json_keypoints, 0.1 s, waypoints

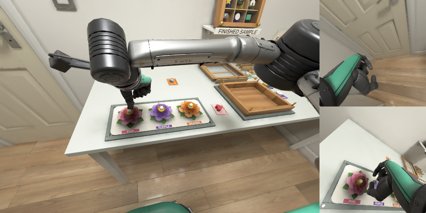R 482 7 908, 1 -1 -100, 97 -26 1, 8, tips 17 31 107, 18 64 108, 7 43 73, -10 40 64, -21 39 58. L 400 699 972, 1 -1 -100, -86 -51 0, 9, tips 16 -31 108, 17 -66 108, 7 -43 71, -10 -41 63, -22 -39 57. Base. Head -11 30. Camera 211 -17 1163, 68 -16 -72, -18 -98 5
{"right": {"points": [481.1, 7.6, 1028.3, 468.2, 10.5, 908.2, 495.2, 3.2, 908.4], "thumb": [17.3, 31.0, 106.9], "index": [17.6, 64.5, 108.3], "middle": [6.5, 43.4, 73.1], "ring": [-9.6, 40.0, 64.5], "little": [-21.0, 39.3, 58.2]}, "left": {"points": [398.5, 700.9, 1092.5, 387.5, 692.0, 972.4, 412.6, 706.7, 972.6], "thumb": [16.4, -30.6, 107.5], "index": [17.4, -66.3, 107.8], "middle": [6.5, -43.1, 70.6], "ring": [-9.8, -40.5, 63.5], "little": [-21.6, -39.2, 57.3]}, "base": [0.0, 0.0, 0.000], "head": [-0.191, 0.523]}

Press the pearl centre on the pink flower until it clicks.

{"right": {"points": [479.7, -46.2, 1083.2, 458.6, -41.2, 963.1, 501.4, -52.4, 963.3], "thumb": [16.2, 19.0, 105.9], "index": [16.6, 74.2, 107.8], "middle": [6.5, 43.4, 74.1], "ring": [-9.6, 40.0, 65.5], "little": [-20.8, 39.3, 59.3]}, "left": {"points": [397.8, 700.5, 1092.8, 380.1, 688.0, 972.7, 418.7, 710.5, 972.9], "thumb": [16.7, -19.6, 106.4], "index": [16.5, -74.9, 107.6], "middle": [6.5, -43.1, 74.6], "ring": [-9.8, -40.0, 66.3], "little": [-21.4, -38.2, 58.5]}, "base": [-0.1, 0.2, 0.000]}
